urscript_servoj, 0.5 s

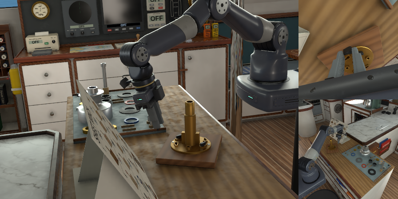R joints -28 71 33 7 89 61, 583 302 954, -26 0 -97, -55 -82 15, 19. Torso joints 581. Base. Camera 792 1355 1368, -17 -94 -30, -98 19 -6
servoj([-0.4804, 1.2406, 0.5784, 0.1152, 1.5541, 1.0658])
rq_move(211)
set_torso([0.581])
set_base([0.000, 0.000, 0.0000])

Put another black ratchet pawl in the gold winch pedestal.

servoj([-0.6059, 1.2608, 0.6313, 0.0447, 1.5202, 0.9007])
rq_move(225)
